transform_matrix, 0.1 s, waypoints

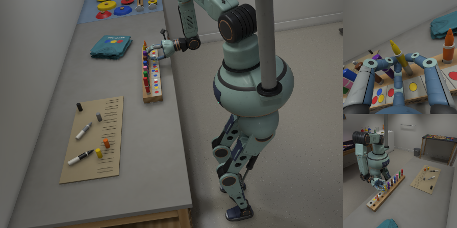R 387 -371 870, 99 3 -14, -10 -57 -81, 12, tips 0 -14 144, 20 10 147, -7 -2 144. Base. Camera 226 1161 1720, 4 -77 -64, -99 5 -13
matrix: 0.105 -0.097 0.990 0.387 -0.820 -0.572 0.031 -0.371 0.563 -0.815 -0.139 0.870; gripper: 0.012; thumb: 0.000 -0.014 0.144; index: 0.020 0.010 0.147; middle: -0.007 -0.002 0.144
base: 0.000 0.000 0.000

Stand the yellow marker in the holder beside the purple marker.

matrix: 0.126 -0.129 0.984 0.387 -0.818 -0.575 0.030 -0.371 0.561 -0.808 -0.178 0.859; gripper: 0.000; thumb: 0.000 -0.012 0.143; index: 0.006 0.003 0.141; middle: 0.004 -0.001 0.139
